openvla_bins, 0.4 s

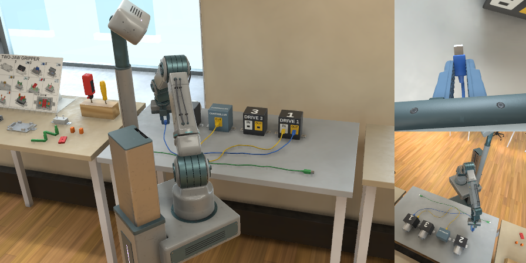R -149 -49 2244, 5 68 73, 100 -5 -2, 15. Base. Camera 1917, -5 -89 -46

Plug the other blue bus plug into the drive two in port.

160 130 152 130 178 154 0 128 128 128
